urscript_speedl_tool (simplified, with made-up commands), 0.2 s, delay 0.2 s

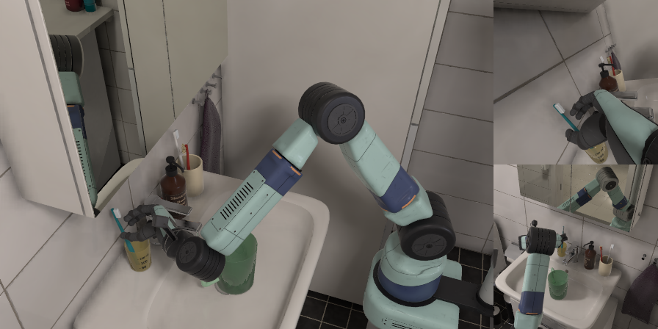R -263 876 830, -88 44 17, 13 -12 98, 26, tips 15 26 125, 24 67 125, 6 67 125, -10 41 65, -22 40 58. Camera 1015, 0 64 77, 100 0 0

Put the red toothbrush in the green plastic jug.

speedl(in_tool([0.057, 0.038, -0.207, 0.10, 0.06, -0.11]), a=5)
rq_move(186)
set_thumb([0.000, 0.000, 0.000])
set_index([0.000, 0.000, 0.000])
set_middle([0.000, 0.000, 0.000])
set_ring([0.000, 0.000, 0.000])
set_little([-0.002, -0.005, 0.004])
